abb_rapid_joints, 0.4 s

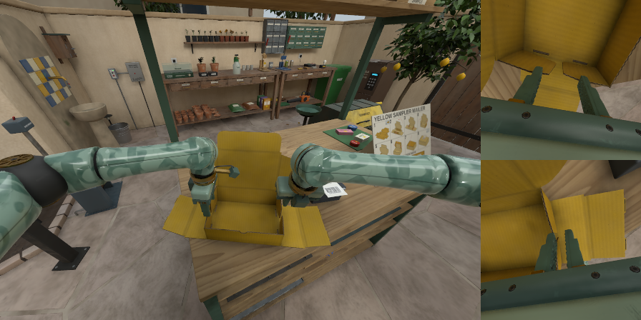R joints 97 41 -94 116 100 -99 110, 491 -152 106, 29 0 -96, -4 -100 -1, 14. L joints 95 27 -94 96 116 -103 7, 502 103 82, 2 1 -100, -100 7 -2, 55. Torso joints 283. Base. Head 0 37. Camera 172 0 513, 80 0 -60, 0 -100 0
T_ROB_R: MoveAbsJ [97.0,40.6,-94.0,116.2,99.6,-98.5,110.0], vmax, fine, tool0;
T_ROB_R: g_MoveTo 14.4;
T_ROB_L: MoveAbsJ [95.0,27.0,-93.5,95.6,116.0,-102.6,6.9], vmax, fine, tool0;
T_ROB_L: g_MoveTo 55.1;
Set_torso [283.4];
Set_base [0.0,0.0,0.0];
Set_head [0.0,37.1];

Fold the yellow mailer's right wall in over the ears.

T_ROB_R: MoveAbsJ [98.7,45.1,-93.9,118.3,104.4,-99.7,108.6], vmax, fine, tool0;
T_ROB_R: g_MoveTo 0.4;
T_ROB_L: MoveAbsJ [95.3,27.5,-93.3,96.3,115.6,-102.3,6.9], vmax, fine, tool0;
T_ROB_L: g_MoveTo 71.4;
Set_torso [282.4];
Set_base [-0.1,-0.1,0.0];
